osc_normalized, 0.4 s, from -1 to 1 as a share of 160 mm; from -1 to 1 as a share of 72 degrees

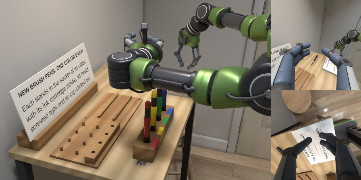R 390 -444 59, 1 0 -100, -97 24 0, 19, tips 0 -19 146, 12 17 147, -12 18 146. L 478 -98 270, 42 -91 0, -91 -42 0, 30, tips 0 24 145, 12 -23 147, -12 -23 147. Base. Camera 194 777 585, 29 -83 -47, -94 -33 1

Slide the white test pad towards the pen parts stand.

[-0.324, -0.211, -0.019, 0.004, 0.003, -0.063, 0.70, 0.000, 0.000, 0.000, 0.000, 0.000, 0.000, 0.000, 0.000, 0.000, 0.000, 0.000, 0.000, 0.000, 0.000, 0.000, 0.53, 0.000, 0.000, 0.000, 0.000, 0.000, 0.000, 0.000, 0.000, 0.000, 0.000, 0.000, 0.000]
